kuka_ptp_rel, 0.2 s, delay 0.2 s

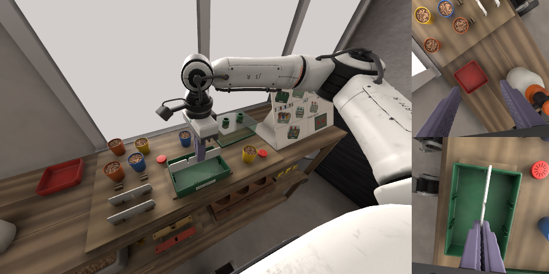R joints 103 36 -94 107 -79 90 -22, 427 -131 898, 0 1 -100, 100 5 0, 2. L joints 137 26 -131 51 -48 104 -99, 537 298 1118, 0 0 -100, -91 41 0, 70. Torso joints 267. Base. Camera 147 -33 1244, 69 -29 -66, -39 -92 0

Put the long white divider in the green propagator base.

R: PTP_REL {A1 -0.25, A2 0.04, A3 -0.11, A4 0.11, A5 -0.27, A6 -0.20, A7 -0.21}
R: GRIP(0.0)
